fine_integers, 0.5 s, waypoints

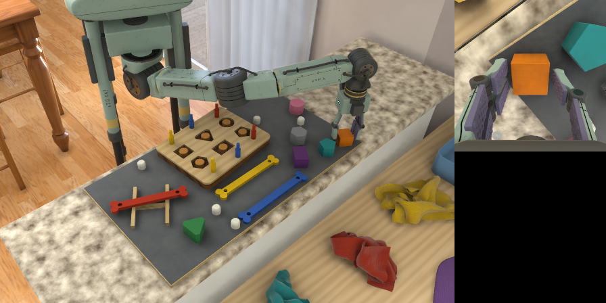R 576 563 52, 0 -1 -100, -12 -99 1, 56. Base. Camera 1500 -88 954, -71 20 -68, 28 96 0
57630,56298,5249,31298,-1837,-25,5560,0,0,0

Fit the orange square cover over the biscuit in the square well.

57627,56304,5230,31303,-1836,-35,1556,-64,14,0
